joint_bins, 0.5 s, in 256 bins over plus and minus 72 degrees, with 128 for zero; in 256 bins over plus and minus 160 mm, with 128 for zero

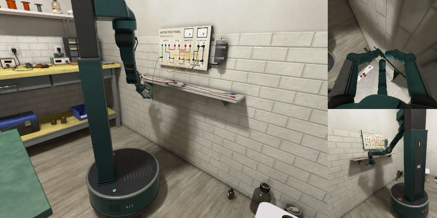R joints -76 33 59 -11 -93 93, 327 421 659, 74 -24 -63, 61 -19 77, 16, tips 0 -18 151, 14 8 151, -13 8 151. Torso joints 518. Base. Camera -40 -1054 1133, 30 88 -37, 95 -32 1

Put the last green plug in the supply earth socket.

129 128 126 128 131 127 30 128 129 129 128 128 130 127 128 129 128 128 128 128
